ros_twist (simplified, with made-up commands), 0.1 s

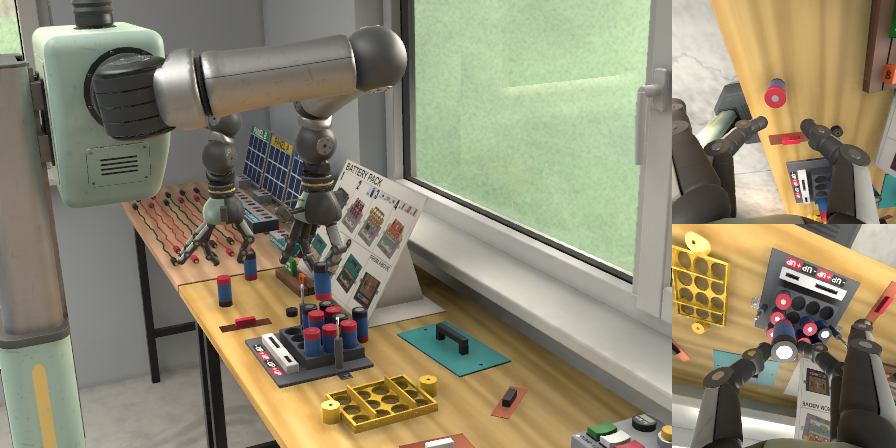R 413 -43 204, -1 -1 -100, -38 92 -1, 26, tips 0 -23 145, 23 83 144, 0 21 147, -23 83 144. L 322 316 121, 0 -1 -100, 97 -25 0, 38, tips 0 29 145, 23 -102 129, 0 -27 147, -23 -102 129. Base. Camera -125 -1478 754, 35 89 -29, 92 -38 -4

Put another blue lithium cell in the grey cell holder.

right_twist: {linear: {x: -0.076, y: 0.243, z: 0.020}, angular: {x: 0.03, y: -0.02, z: -0.29}}
right_gripper: {position: 0.011}
right_thumb: {thumb_x: 0.000, thumb_y: 0.000, thumb_z: 0.000}
right_index: {index_x: 0.000, index_y: 0.000, index_z: 0.000}
right_middle: {middle_x: 0.000, middle_y: 0.000, middle_z: 0.000}
right_ring: {ring_x: 0.000, ring_y: 0.000, ring_z: 0.000}
left_twist: {linear: {x: -0.019, y: 0.042, z: -0.067}, angular: {x: 0.00, y: 0.00, z: 0.00}}
left_gripper: {position: 0.038}
left_thumb: {thumb_x: 0.000, thumb_y: 0.000, thumb_z: 0.000}
left_index: {index_x: 0.000, index_y: 0.000, index_z: 0.000}
left_middle: {middle_x: 0.000, middle_y: 0.000, middle_z: 0.000}
left_ring: {ring_x: 0.000, ring_y: 0.000, ring_z: 0.000}
cmd_vel: {linear: {x: 0.000, y: 0.000}, angular: {z: 0.00}}
